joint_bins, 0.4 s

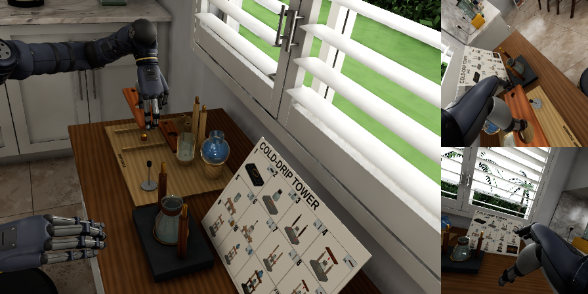R joints 67 66 -61 112 -93 25 -160, 579 -165 1041, 30 61 -73, 77 31 57, 96, tips 15 -12 123, 21 106 124, 4 106 125, -13 107 122, -28 104 102. L joints 50 71 -24 110 95 -90 -14, 461 341 1003, -7 7 -100, -68 73 10, 78, tips 15 -4 124, 23 -98 127, 6 -96 125, -10 -43 56, -21 -40 55. Torso joints 614. Base. Camera 916 -548 1562, -21 81 -55, 94 31 10

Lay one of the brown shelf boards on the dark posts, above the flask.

128 128 128 128 127 128 129 255 128 128 128 128 128 128 128 128 128 128 128 128 128 128 128 163 68 99 103 88 121 145 167 128 128 128 128 128 128 128 128 128 128 128 128 128 128 128 128 128 128 128
